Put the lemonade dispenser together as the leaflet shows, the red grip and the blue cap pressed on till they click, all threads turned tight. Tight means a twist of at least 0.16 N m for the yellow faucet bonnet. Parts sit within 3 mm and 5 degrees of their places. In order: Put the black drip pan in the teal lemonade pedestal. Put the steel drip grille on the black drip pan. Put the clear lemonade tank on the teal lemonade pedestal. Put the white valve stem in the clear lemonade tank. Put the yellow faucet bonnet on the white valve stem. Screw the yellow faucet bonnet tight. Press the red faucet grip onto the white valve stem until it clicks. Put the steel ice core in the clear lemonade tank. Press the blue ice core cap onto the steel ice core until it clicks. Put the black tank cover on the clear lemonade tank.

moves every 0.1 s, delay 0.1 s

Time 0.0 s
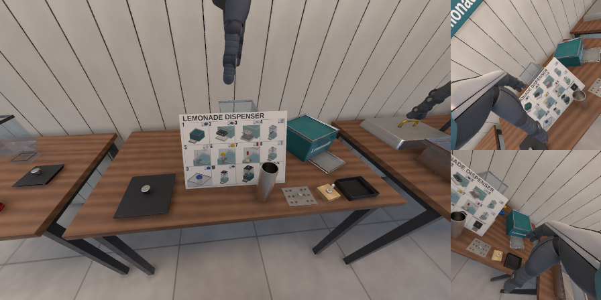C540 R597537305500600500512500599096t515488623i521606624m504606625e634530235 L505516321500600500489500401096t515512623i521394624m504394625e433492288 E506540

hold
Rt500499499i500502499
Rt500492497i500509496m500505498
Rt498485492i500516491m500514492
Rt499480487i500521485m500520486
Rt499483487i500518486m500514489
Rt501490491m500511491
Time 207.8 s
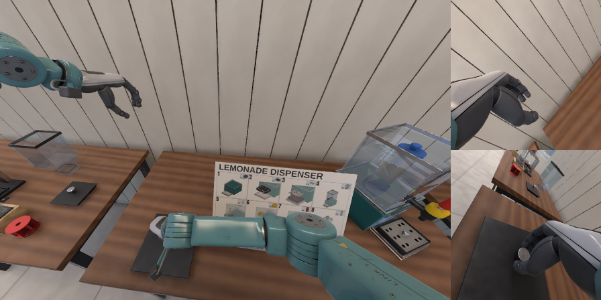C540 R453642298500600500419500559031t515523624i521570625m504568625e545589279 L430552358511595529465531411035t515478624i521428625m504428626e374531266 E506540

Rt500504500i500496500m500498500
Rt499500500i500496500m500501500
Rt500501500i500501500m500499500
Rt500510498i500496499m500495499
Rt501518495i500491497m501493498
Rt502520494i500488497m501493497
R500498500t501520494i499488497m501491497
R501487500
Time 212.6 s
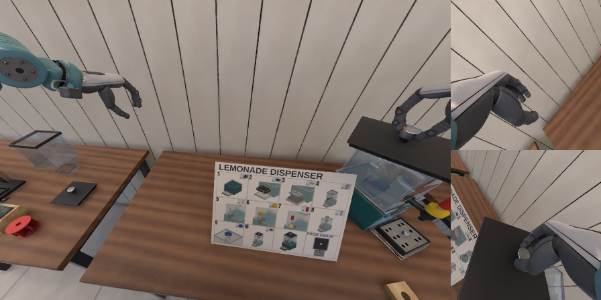C540 R609548322499600500479500598024t516527624i522565625m504566626e634537240 L430552358512595529465531411035t515478624i521428625m504428626e374531266 E506540

R551500523501518499500e496496511
R551499523501518499500e495495514
R549500523501517500500e493495519
R543501520501515499500e493495518
R535504516500512499500e493496515
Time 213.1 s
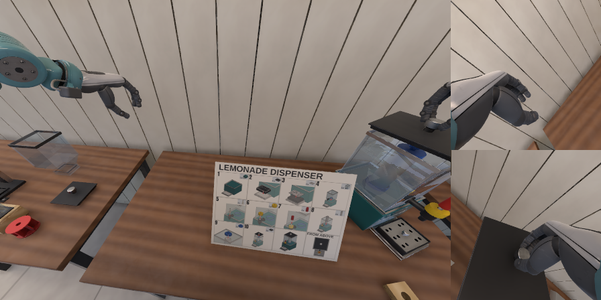C540 R636549333499600500511500599024t516527624i522565625m504566626e632535247 L430552358511595529465531412035t515478624i521428625m504428626e374531266 E506540

R522509511500508499500
R510512506501504499500
R503510502
R500503501
hold
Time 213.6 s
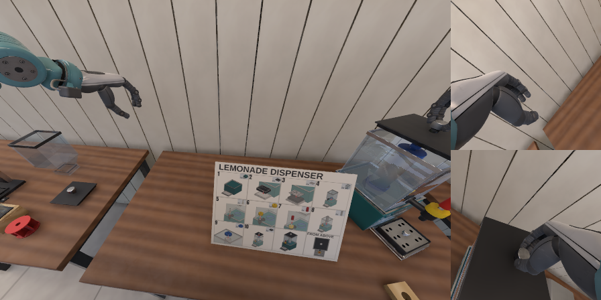C540 R647554338500600500523500597024t516527624i522565625m504566626e630536250 L430552358511595529465531411035t515478624i521428625m504428626e374531266 E506540

hold
hold
hold
E492499
E469497
E436494
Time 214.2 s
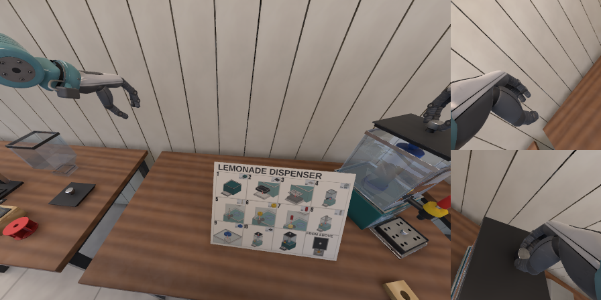C540 R645554341500600501521499598024t516527624i522565625m504566626e630536253 L428552356511595529467531411035t515478624i521428625m504428626e373531263 E505540

E404491
E383489
E378488
E390489
E418492
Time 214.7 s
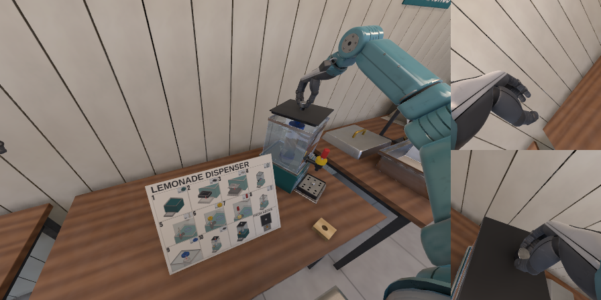C537 R568555398500600501468499595024t516527624i522565625m504566626e599537314 L373553300495595530517531406035t515478624i521428625m504428626e373532193 E475537

hold
hold
hold
hold
hold
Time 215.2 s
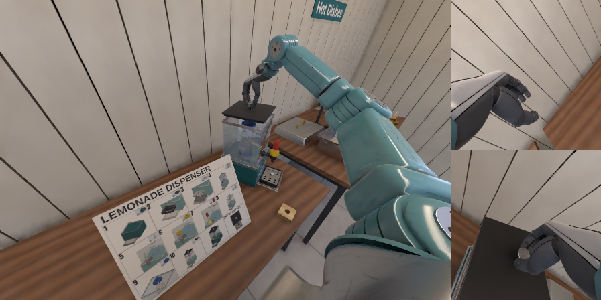C536 R529555408500600500448499586024t516527624i522565625m504566626e578537334 L360554270488595528537531412035t515478624i521428625m504428626e384533165 E462536

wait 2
R500505501500501500500
R500511502501501501500
R500512502
R500510500
R500507500
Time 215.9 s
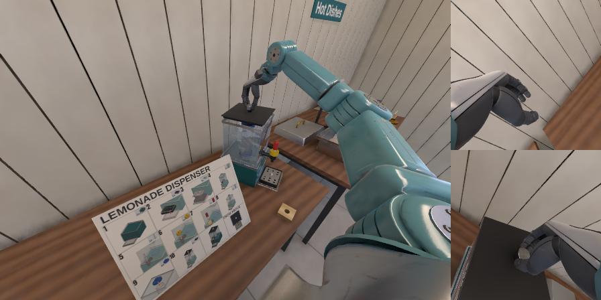C536 R529559409499600501449498586024t516527624i522565625m504566626e579539333 L360554270488595528537531412035t515478624i521428625m504428626e384533165 E462536

R501507500
R500507500
R500506499
hold
R500501500
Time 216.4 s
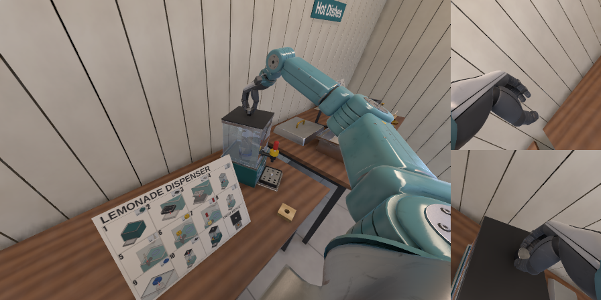C536 R529563409499600501449498586024t516527624i522565625m504566626e581541333 L360554270488595528537531412035t515478624i521428625m504428626e384533165 E462536

hold
R500500500
hold
Ri498486495m501490496
Rt501516496i499490497m501493497
Rt500505499i500496499m500497499
R500499500t500499500i501501500m500501500
Rt500499500i500501500m500501500
R500499500t500499500i500502500m500502500
R500498500t500499500i500502500m500502500
R500496500t500495500i500506500m500507500
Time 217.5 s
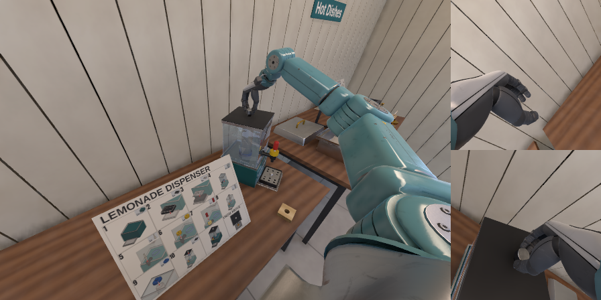C536 R529563409499600501449498586029t516524625i522568625m504568626e581541333 L360554270488595528537531412035t515478624i521428625m504428626e384533165 E462536

R500489500t500490500i500511500m500511500
R502480499t500485500i500515500m500515500
R510474496t500484500i500516500m500516500
R521473492
R532474488
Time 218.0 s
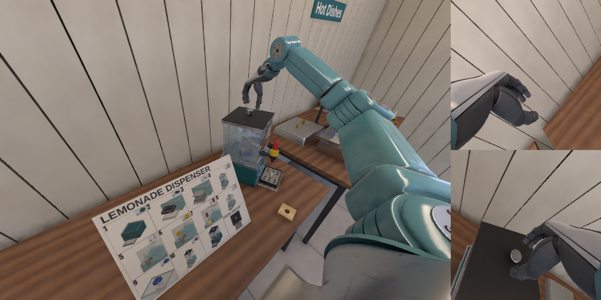C536 R532554408499600501449498586064t516508625i522586625m504587626e580538333 L360554270488595528537531412035t515478624i521428625m504428626e384533165 E462536

R537475485
R533480486t499499500
R524485490
R513493495
hold
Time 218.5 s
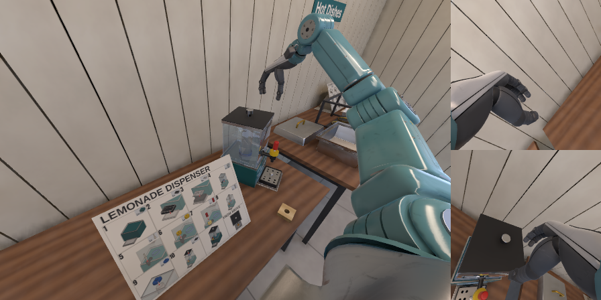C536 R547544402499600502449498586071t515504625i522589625m504590626e588536329 L360554270488595528537531412035t515478624i521428625m504428626e384533165 E462536

R501500500
hold
hold
hold
hold
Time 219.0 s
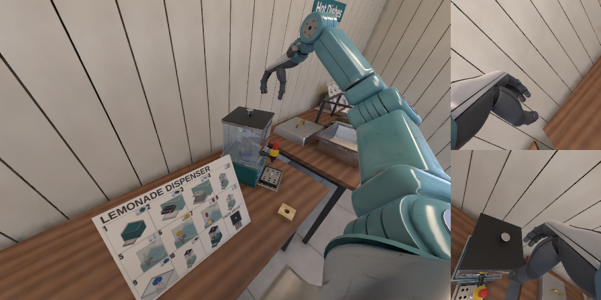C536 R547543401499600501449498586071t515504625i522589625m504590626e588536328 L360554270488595528537531412035t515478624i521428625m504428626e384533165 E462536

hold
hold
hold
hold
hold
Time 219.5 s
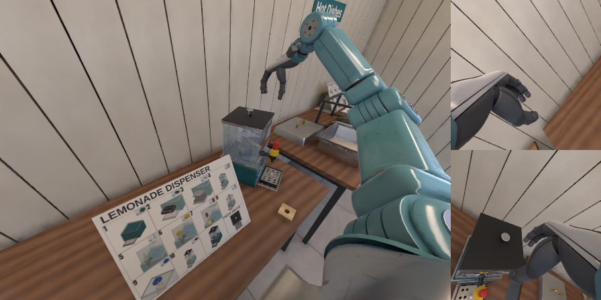C536 R547543401499600501449498586071t515504625i522589625m504590626e588536328 L360554270488595528537531412035t515478624i521428625m504428626e384533165 E462536

done
